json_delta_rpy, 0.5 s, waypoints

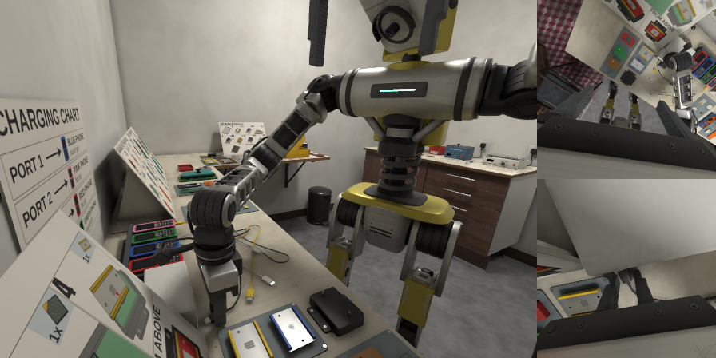R 529 -130 13, 0 0 -100, -36 -93 0, 26. L 449 57 447, 0 0 -100, 0 -100 0, 110. Base. Camera 736 181 380, -71 -65 -28, -68 73 2

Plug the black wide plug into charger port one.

{"right": {"position": {"x": 0.2, "y": -0.1, "z": 0.0}, "grip": 0.00}, "left": {"position": {"x": -0.1, "y": 0.0, "z": 0.1}}, "base": {"forward": 0.2, "left": 0.0, "turn_left": 0.0}}
